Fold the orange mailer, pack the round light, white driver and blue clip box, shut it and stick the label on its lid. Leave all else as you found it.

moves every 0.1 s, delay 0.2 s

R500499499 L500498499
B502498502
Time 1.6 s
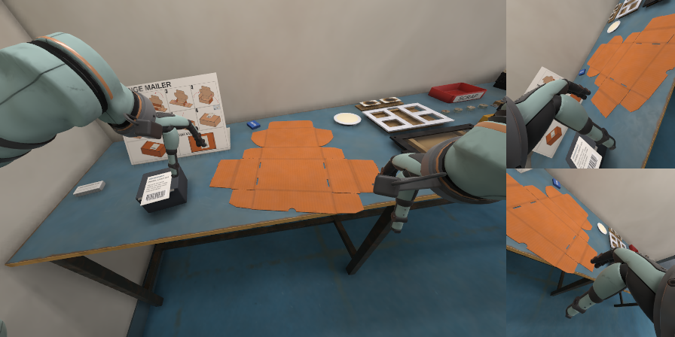C542 R552565295500600500532500595081t513490603i518589604m503590605e613522240 L463553322500600500469500405081t513510603i518411604m503410605e387533281 E519523

B506491508
B511483516
L504499499 B517475524
B523467530
B528460536
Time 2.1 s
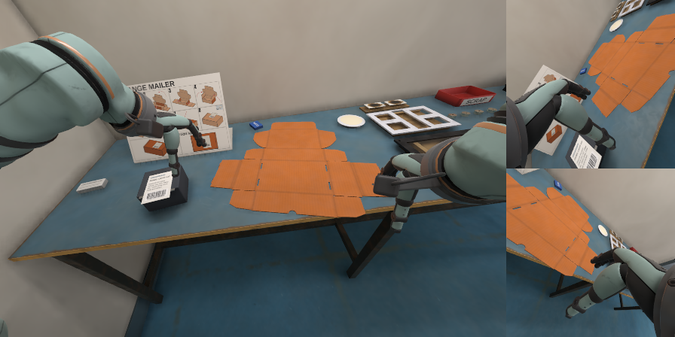C542 R553565295500600500532500595081t513490603i518589604m503590605e614522241 L463554323500600500469500405081t513510603i518411604m503410605e388533282 E519523

B532455541
B535452546
B537449549
R500498499 B538447550
B539446551
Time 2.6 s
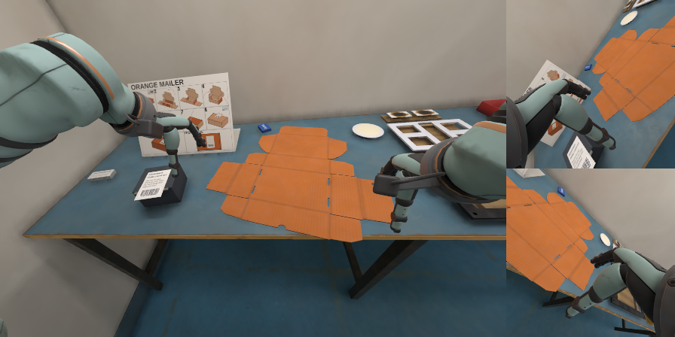C542 R552565295500600500532500595081t513490603i518589604m503590605e613522241 L463554323500600500469500405081t513510603i518411604m503410605e387533282 E519523

B538447550
B536450547
B534453544
B530458539
B526464534
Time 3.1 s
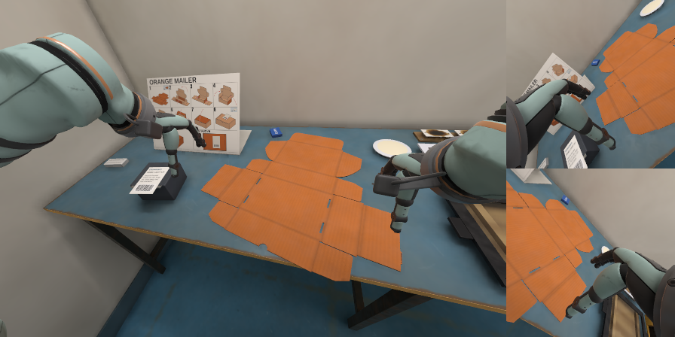C542 R552565295500600500532500595081t513490603i518589604m503590605e612522241 L463553322500600500469500405081t513510603i518411604m503410605e386533281 E519523

B521471528
B515478521
B509486512
hold
hold
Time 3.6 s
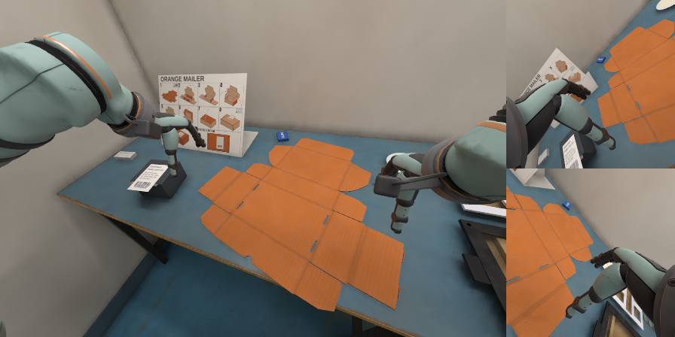C542 R552565295500600500532500595081t513490603i518589604m503590605e612521240 L463553322500600500469500405081t513510603i518411604m503410605e386532281 E519523

hold
hold
hold
hold
hold
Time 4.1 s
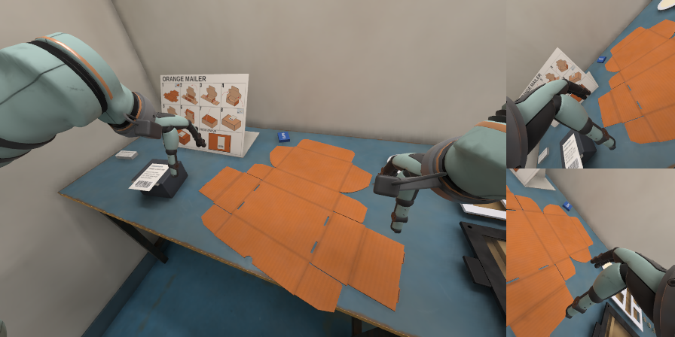C542 R552565295500600500532500595081t513490603i518589604m503590605e613522241 L463554322500600500469500405081t513510603i518411604m503410605e387533281 E519523

hold
E498502
E484518
E461546
E439572
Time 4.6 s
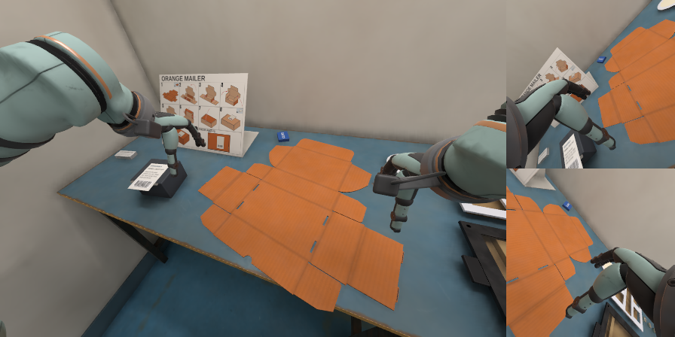C543 R551565296500600500530500595081t513490603i518589604m503590605e613521242 L461553322500600500470500405081t513510603i518411604m503410605e386532280 E518524

E431582
E442569
hold
hold
hold
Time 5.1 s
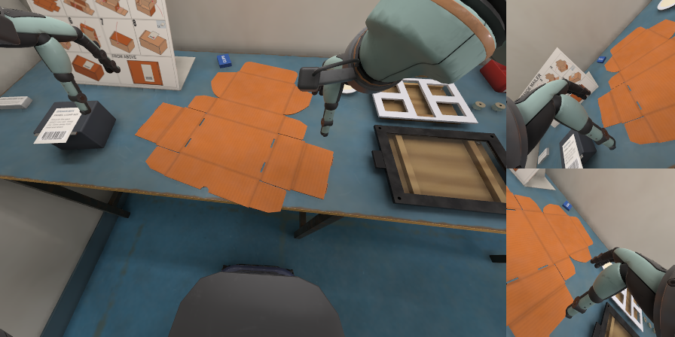C565 R530557312500600500503500600081t513490603i518589604m503590605e604514277 L436546312500600500497500400081t513510603i518411604m503410605e375525251 E501545

hold
hold
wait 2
R501497499 L501497499
R501490498e499490496 L501490498e500492499
R500482497501500500500e499477491 L500481497501500500500e501481495
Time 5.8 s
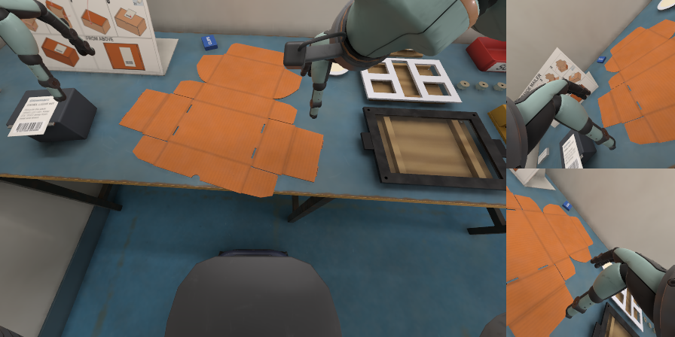C566 R528557312500600500501500600081t513490603i518589604m503590605e603514279 L435545311500600500499500400081t513510603i518411604m503410605e375525249 E500546

R500474496e498471489 L500474495e502476495
R501474496e498474490 L501474496e502479499
R501478499e498477492 L501478499e502481500
R501482501e498478493 L501481501e502481499
R500482500e498478493 L501481500e502481499
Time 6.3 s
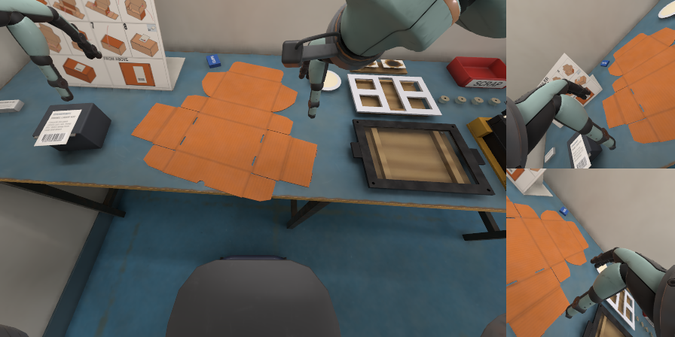C563 R528557319500600501501499600081t513490603i518589604m503590605e602511281 L435546317500600501499501400081t513510603i518411604m503410605e376525253 E500546

R500481499e498479493 L500481499e502481499
R501481499e498479493 L500481499e502481498
R501483500e498481494 L501483499e502483499
R501485500e498483495 L501485500e502485500
R501485500e498482495 L501485500e502484500
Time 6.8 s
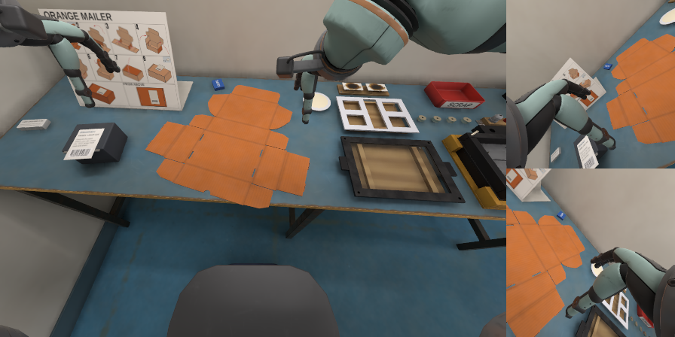C559 R528561326500600500501500600081t513490603i518589604m503590605e601512284 L435549325500600501499501400081t513510603i518411604m503410605e377527259 E500546

R500484500e497480495 L501484500e502481499
R501488500e497481496 L501488500500500500500e502481499
R501495500500500500500e497489498 Le501491500
R501500500 L500499500
hold
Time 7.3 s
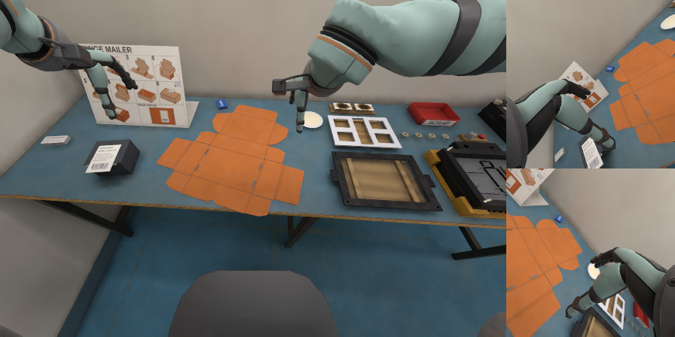C556 R528568334500600500501500600081t513490603i518589604m503590605e600516289 L435557333500600500499500400081t513510603i518411604m503410605e378531265 E500546

L501497501500500500500
R501496498500500500500
hold
Rm500498500
R500498499i498500500m500483498
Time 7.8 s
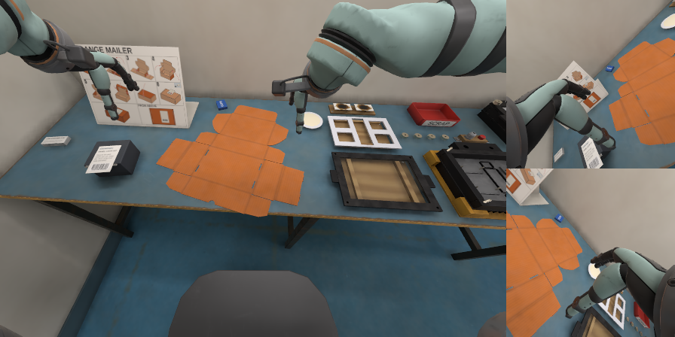C556 R528568334500600500501500600081t513490603i518589604m503590605e600515288 L435556332500600500499500400081t513510603i518411604m503410605e378531264 E500546

R500499500i496500500m500460486
Ri496500500m501452466
Ri497500500m502465461
Rm502485471
hold
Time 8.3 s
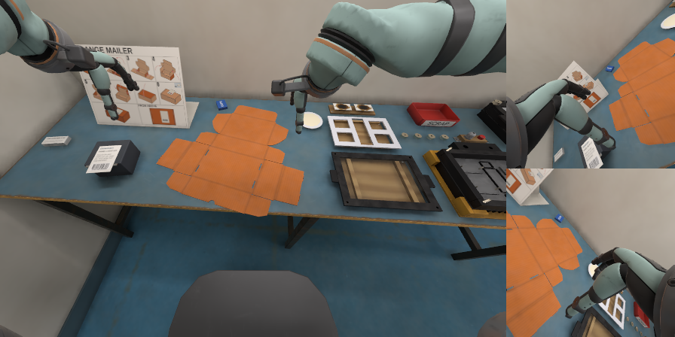C556 R528568334501600500501500600062t513490603i514589604m504540576e600515288 L435556332500600500499500400081t513510603i518411604m503410605e378531264 E500546

Rm500499495
Rm500500498
R500499499499500501500
R498501497498500503500
R495503494495500505500
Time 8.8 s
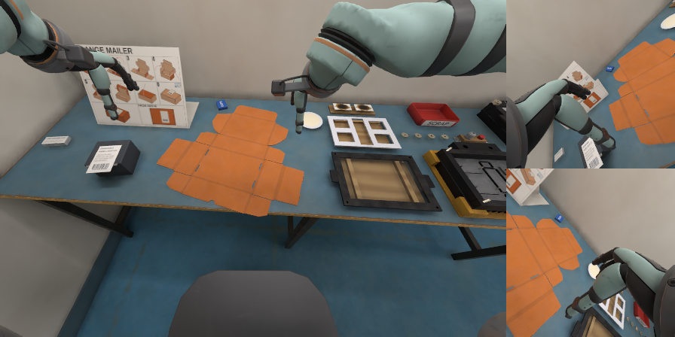C556 R528568334500600499501501600061t513489603i513589604m505537562e600515288 L435556332500600500499500400081t513510603i518411604m503410605e378531264 E500546

R490505491492501508500e498504503
R485507488489502511500e500505503
R481508485486502515500e501510504
R476507482483503519500e500513505
R472504480479505522500e501515506
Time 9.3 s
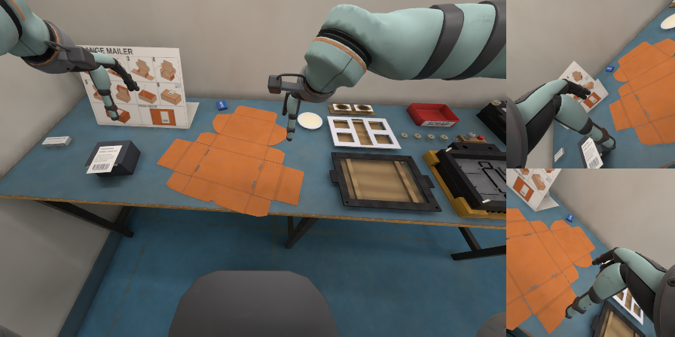C556 R521572328482597482502518598061t513489603i513589604m505537562e600519290 L435557332500600500499500400081t513510603i518411604m503410605e378531264 E500546

R469499478476507525500e501518506
R466492479473510528500e501520506
R465484482469512531500e500521506
R465475487466515533500e502523505
R468467495463519535500e503526504
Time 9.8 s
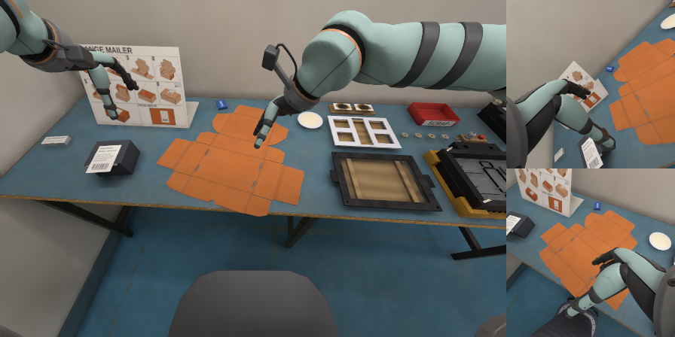C556 R501569317436559450496562579061t513489603i513589604m505537562e600527292 L435556332500600500499500400081t513510603i518411604m503410605e378531264 E500546

R473460506459522536500e503527503
R481455520456524537500e502530503
R492456534453526537500e502531502
R505462548449528536500e503532500
R517471560446530535500e504533498
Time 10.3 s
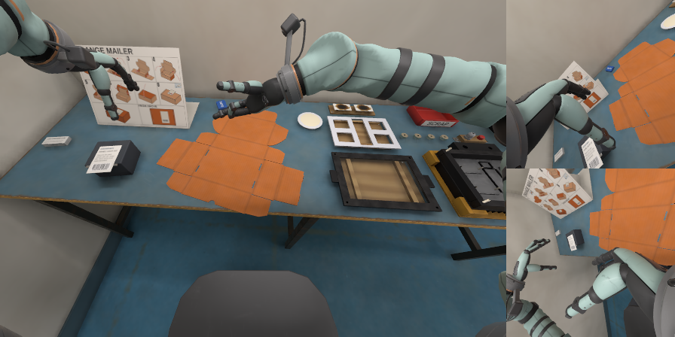C556 R487545325408468476463590522061t513489603i513589604m505537562e601541294 L435556332500600500499500400081t513510603i518411604m503410605e378531264 E500546

R529487567444530534500e503534497
R540505570442530533500e503534495
R548524567441529531500
R551543559441527530500
R552558547441526528500e502532492
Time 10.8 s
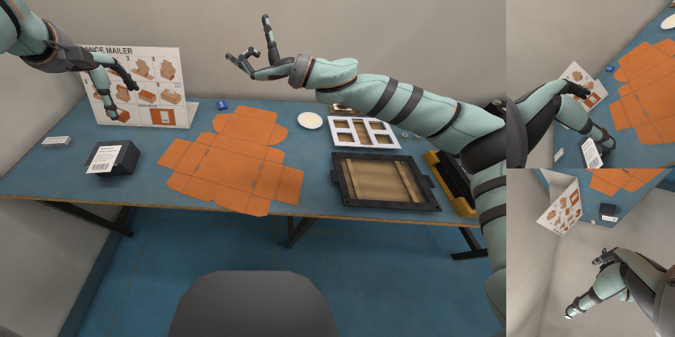C556 R509545368461456581410538477061t513489603i513589604m505537562e603557292 L435556332500600500499500400081t513510603i518411604m503410605e378531264 E500546

R550568534441525526500e501530491
R546571522444523524500e500525492
R543567511448522520500e499520493
R537562500452520517500e498517495
R529554491456516515500e497513496
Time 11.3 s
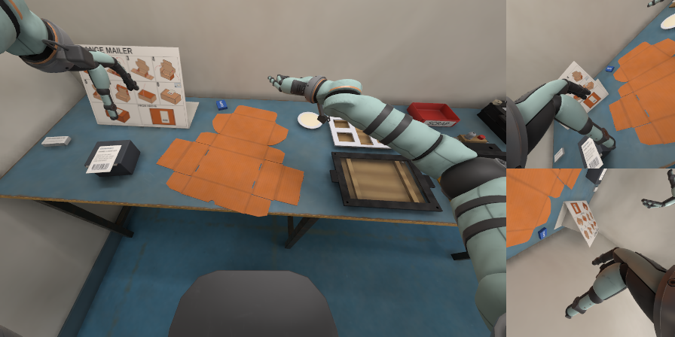C556 R533582382501540592401485507061t513489603i513589604m505537562e604571287 L435556332500600500499500400081t513510603i518411604m503410605e378531264 E500546

R524545485459513513500e496510498
R519535481463509511500e496507499
R513526480468506510500e496506501
R509519480473504509500e496505501
R507513481477503507500e496504501
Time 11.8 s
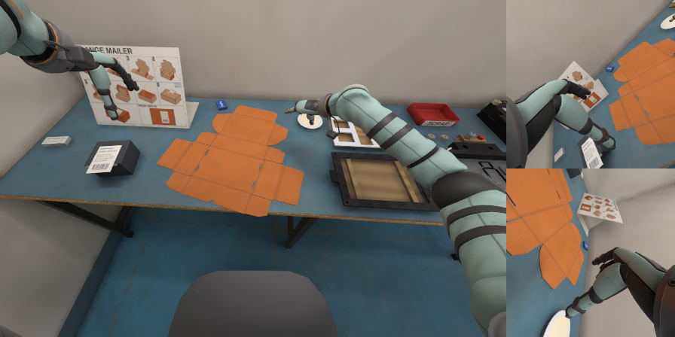C556 R545607373500592540411481542061t513489603i513589604m505537562e604577285 L435556332500600500499500400081t513510603i518411604m503410605e378531264 E500546

R505507483482501506500e496502501
R502505486486500506500e497502501
R501502490490500504500e497502501
R501500494495500502500
hold
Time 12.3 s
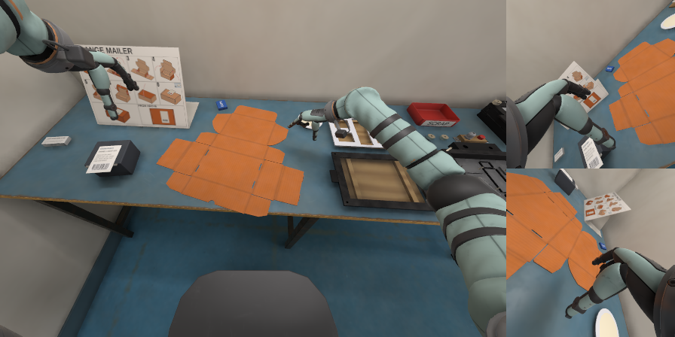C556 R547613364489599509414486550061t513489603i513589604m505537562e603579285 L435556332500600500499500400081t513510603i518411604m503410605e378531264 E500546

R501499499
hold
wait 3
R500497498
hold
hold
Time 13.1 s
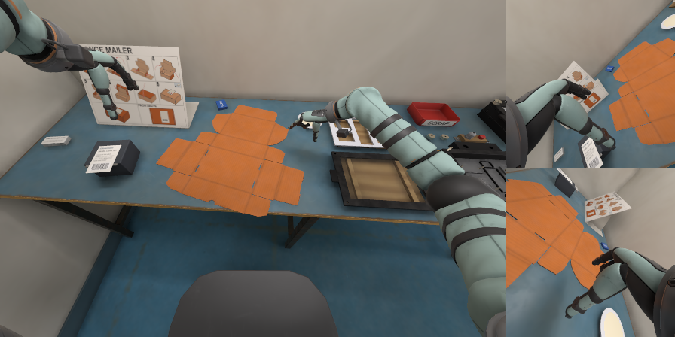C556 R547613363488599507414486550061t513489603i513589604m505537562e603579284 L435556332500600500499500400081t513510603i518411604m503410605e378531264 E500546

hold
L493515512500502500500t500495501i500505501m500505500
L486533526500505500500
L482540531500505500500i500505501m500505500
L482540530500505500500t500495500i500504500m500505500
L482539528501505501500t500494501i500503501m500502500
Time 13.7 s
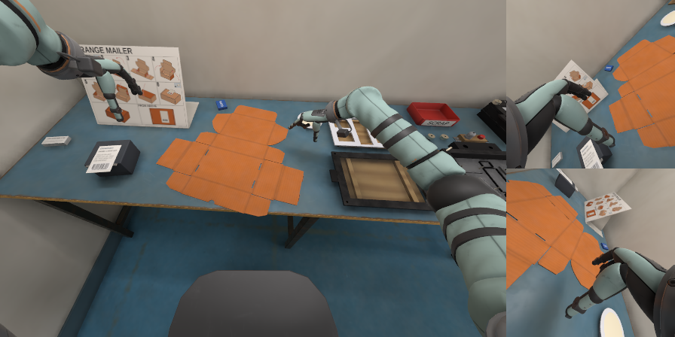C556 R547612364488599507414486550061t513489603i513589604m505537562e603579284 L431566340500600499495499400078t513506604i518416605m503415605e377538266 E500546

L482539527501505501500t500482501i500511501m500505500
L482539527501505500500t500497500i500502500m500501500
L481540528501505500500t500488500i500508500m500505500
R500498499 L481541529501505500500t500508499i500495499m500499500
L482540529501505500500m500499500
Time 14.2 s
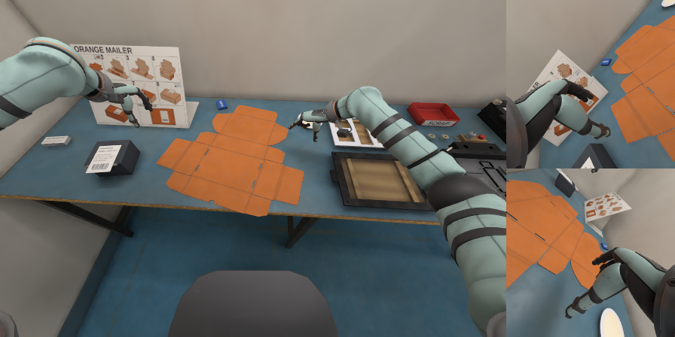C556 R547612363488599507414486550061t513489603i513589604m505537562e603579284 L421588356500600499485499401061t513495605i518424606m504419605e380552270 E500546

L482539529501505501500
L483537526501505501500
L490522515
L497506504
hold
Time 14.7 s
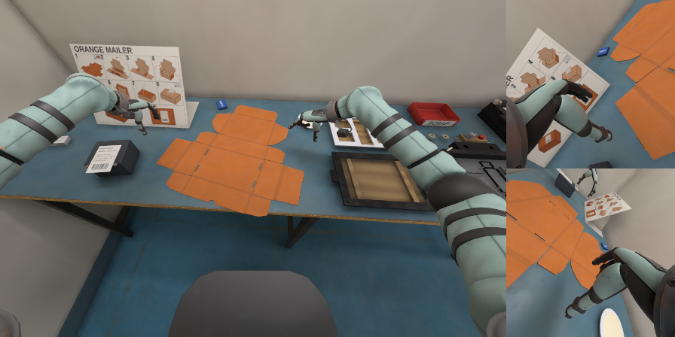C556 R547612363488599507414486550061t513489603i513589604m505537562e604578284 L412610371501600499476499403069t513501605i518420605m504419605e387564278 E500546

hold
hold
hold
L500497500
hold
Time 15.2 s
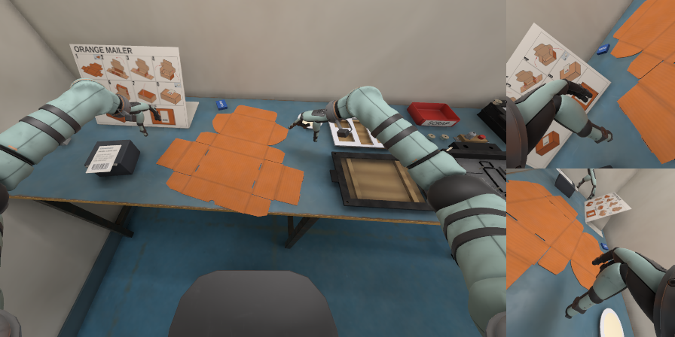C556 R547612363488599507414486550061t513489603i513589604m505537562e603578284 L412610372500600500476500403070t513502604i518420605m504419605e387564278 E500546

L501497498
hold
hold
hold
L496508485501501500500t500505500i500495500m500495500
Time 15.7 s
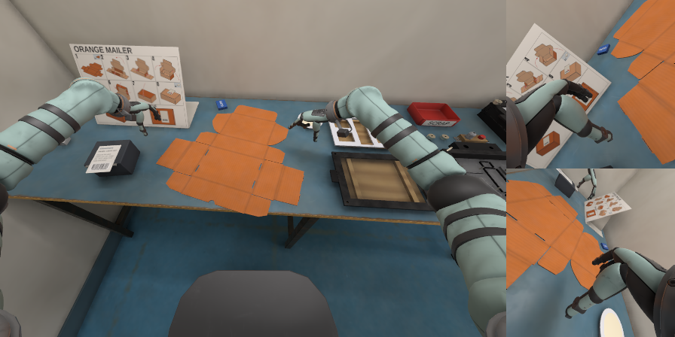C556 R547612363488599507414486550061t513489603i513589604m505537562e603578284 L412610371500600500476500403070t513502604i518420605m504419605e387564278 E500546

L492519472
L492527474t500504500
L495532483m500499500
L499537492e505516499
L502538498e509517504
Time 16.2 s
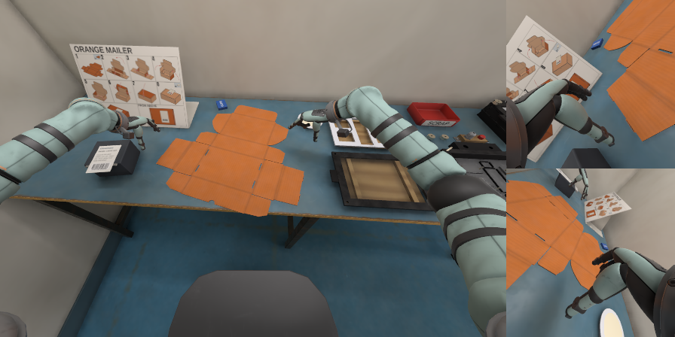C556 R547612363488599507414486550061t513489603i513589604m505537562e604578284 L409622362500600501475501403080t513507604i518414605m503414605e382568270 E500546

L502527499
L501513498
L501505498
L502504498
L506502497
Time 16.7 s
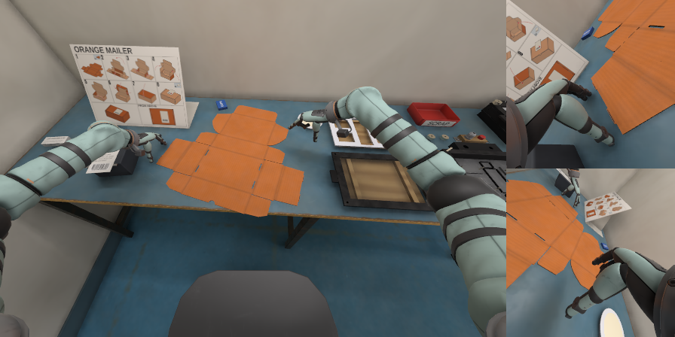C556 R547612363488599507414486550061t513489603i513589604m505537562e603579284 L409635362500600500475500403080t513507604i518414605m503414605e384574270 E500546

L511500496
L517500497
L521500499499501500500
L523500501
L524500501
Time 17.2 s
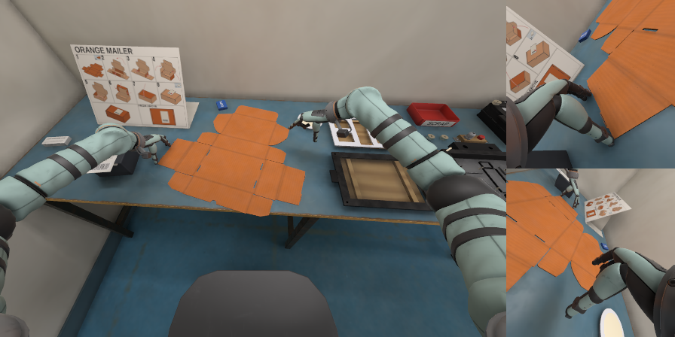C556 R547613364488599507414486550061t513489603i513589604m505537562e603579285 L415636361500600501475501403080t512507604i518414605m503414605e386575271 E500546

L524500501499501500500
L523500501t501500500m502500501
L523500501500501500500
L522499501500502500500
L511495501
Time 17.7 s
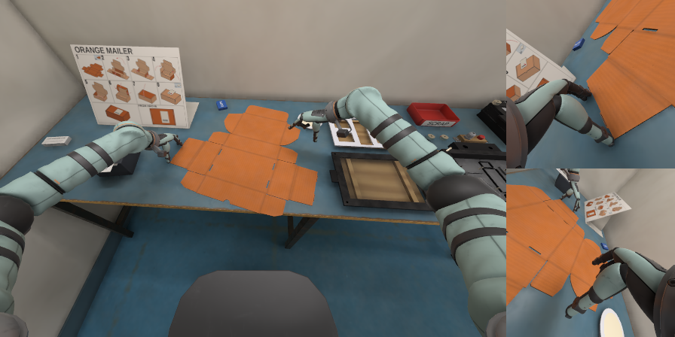C556 R547613364488599507414486550061t513489603i513589604m505537562e603579285 L427636362499600501474501404080t512507604i518415605m503414605e389577274 E500546

L500488501m501501500
L499478500m500501500
L504472498m499500500
L506470496
L506472496
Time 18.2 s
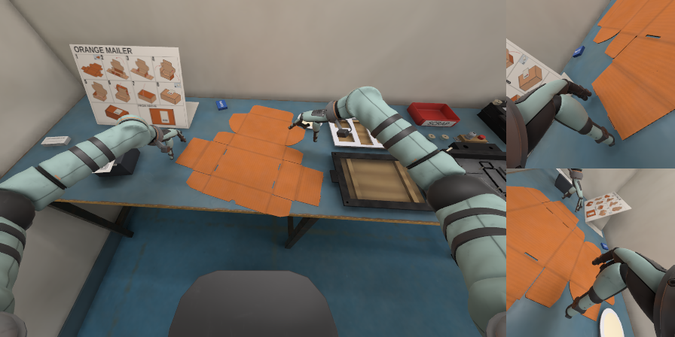C556 R547612363488599507414486550061t513489603i513589604m505537562e603578284 L430628363500600501472500404080t513507604i518415605m504415606e389574275 E500546

L504483498
L502493499
hold
hold
hold
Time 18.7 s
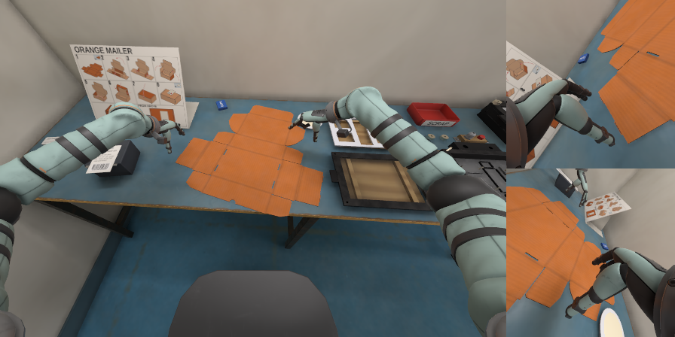C556 R547612363488599507414486550061t513489603i513589604m505537562e603579284 L432621362500600500472500404080t513507604i518415605m504414606e388570276 E500546

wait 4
R499499498499501500500t500505501i500495501 L514489492500508500500t500495500i500503500m500504500
R498499496t500509500i499490499 L529479485500515500500
Rt500512496i500488494 L534476483500518500500i500503500
Rt500513489i500486487 L535477482499519499500t500497500m500500499
R500498499t500511489i500492491 L536481482499519499500t500487501i500508501m500504500
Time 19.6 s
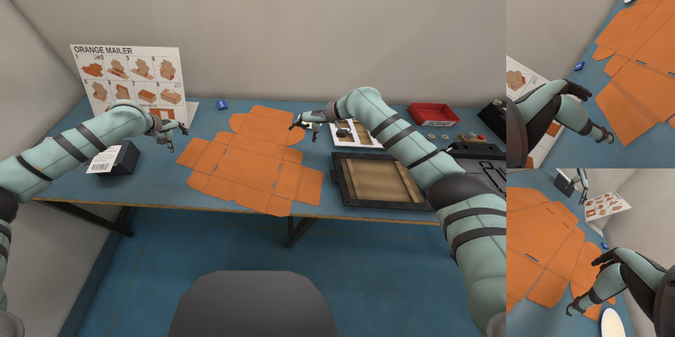C556 R547613363488599506415487551050t513496604i513581604m505537562e604579284 L440615358499600501459500409072t513502605i518418606m504418606e387568276 E500546

Rt500508499i500494500m500500499 L536486482500518500500t500498500i500501500m500500499
Rt500500497i500500498m500500501 L537494481500518500500t500503500m500501500
Rt500502497i500500499m500500501 L537502480500519500500
Rt500510496i501491496m500500499 L537505480500519499500
Rt500499498i500501497m500500499 L537505480499518499500
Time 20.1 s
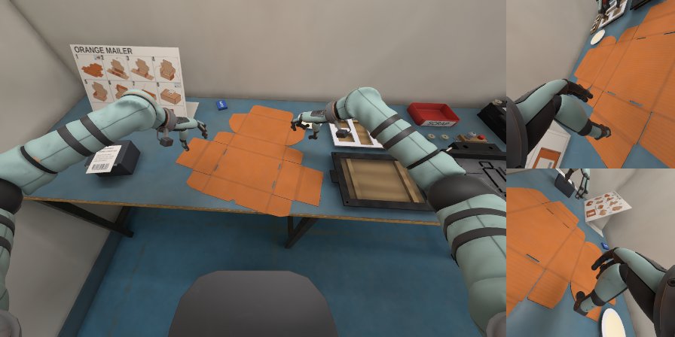C556 R547613363488599506415487551032t513509596i513569595m505537562e603579284 L459609348499600500430500429067t513499605i518420606m504419605e391568281 E500546

Rt500500499i500501500 L537503480500518500500
Rt500496498i500504498m500500501 L536500481500518500500
Rt500498498i500502499 L536496482500518500500
L536495483500518500500
L536494483500518500500
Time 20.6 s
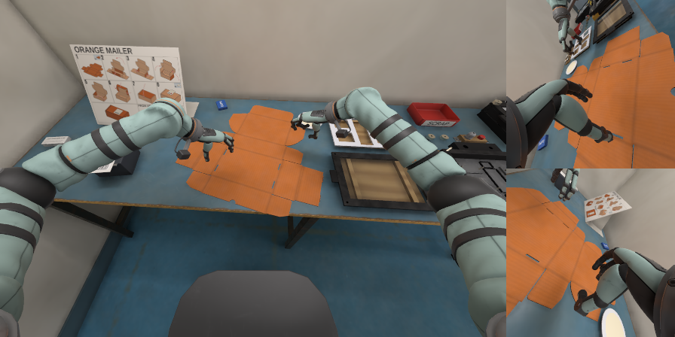C556 R547613363488599507415487551030t513510592i513569592m505537562e603578284 L479611338500600500409500458070t513502605i518420606m504419605e400572287 E500546

L533494484499517500500
L519496490499511499500
L506498496
hold
hold
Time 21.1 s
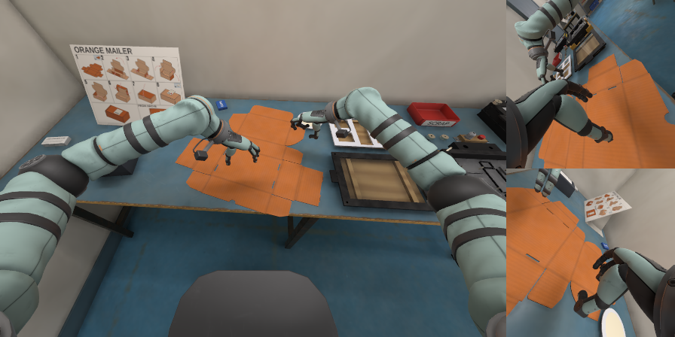C556 R547613363488599506415487551031t513509591i513570591m505537563e603579284 L495610331500600500401500484070t513502605i518419606m504419605e409572293 E500546

hold
hold
hold
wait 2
L499499499 B501503497
B503513487
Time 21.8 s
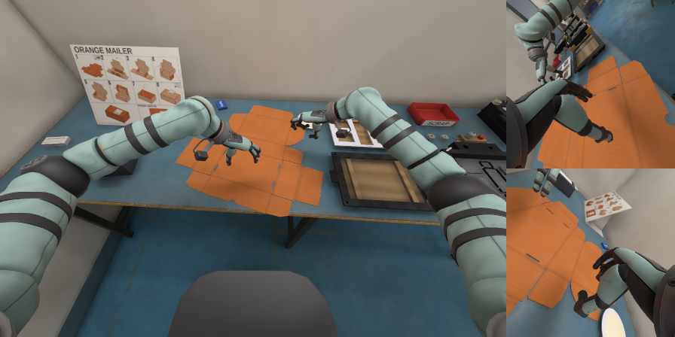C556 R547613363488599507415487551031t513509591i513570591m505537563e603579284 L495610331500600500401500484070t513502605i518419606m504419605e409572293 E500546

B505527473
R495498500500500500500 B508540461
B511549452
B513554446
B514557444
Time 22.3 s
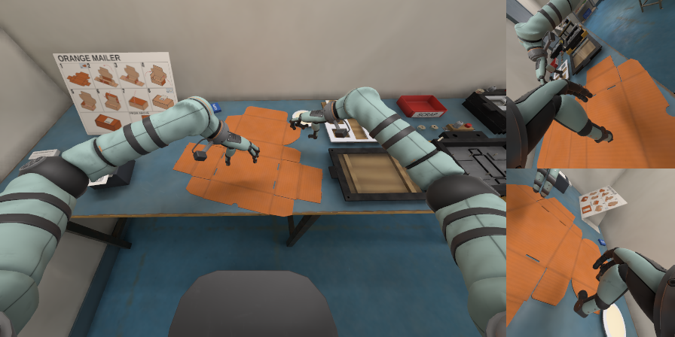C556 R546612363488599507415486551031t513509591i513570591m505537563e602579285 L494610331500600500401500484070t513502605i518419606m504419605e408573293 E500546

L502498500 B514555446
R502499499 B512549451
B509540460
B506528472
B503514486
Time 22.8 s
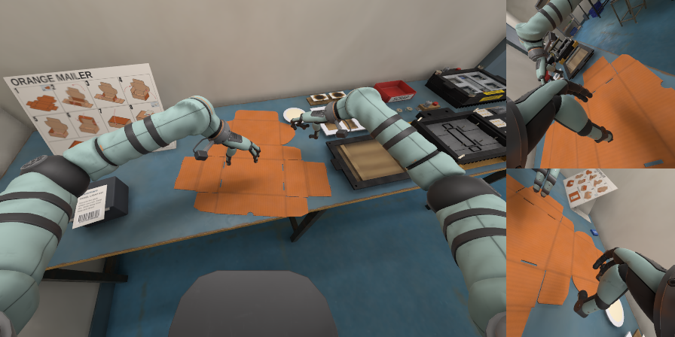C556 R547613363488599506415487551031t513509591i513570591m505537563e605579284 L495610331501600499401501484070t513502605i518419606m504419605e410572292 E500546

hold
hold
hold
hold
hold
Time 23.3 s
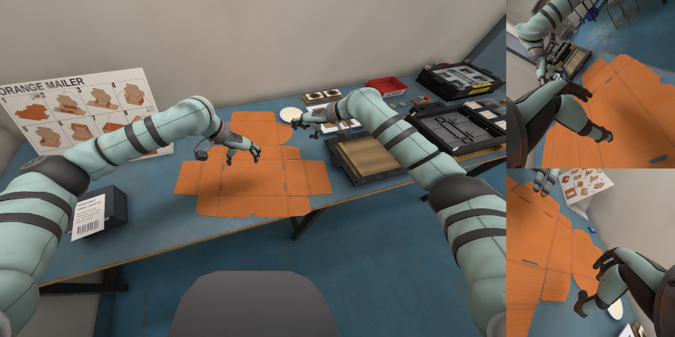C556 R546613363487599507415486551031t513509591i513570591m505537563e602579284 L494610331500600500401500484070t513502605i518419606m504419605e408572293 E500546

hold
hold
hold
R499519499 L501514502
R497541500501499500500 L502530505
